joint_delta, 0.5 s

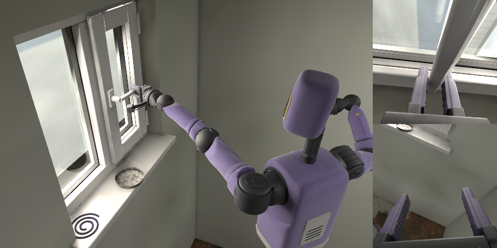R joints 18 61 25 99 -59 86 -63, 327 -268 1626, 47 83 -30, 86 -36 36, 68. L joints 92 0 57 31 120 20 87, 621 339 1706, 90 44 -3, 3 -1 100, 17. Torso joints 846. Camera -460 555 2233, 78 -32 -54, -38 -92 -1

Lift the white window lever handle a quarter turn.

R499499501500500500499500 L513508499481482489534483
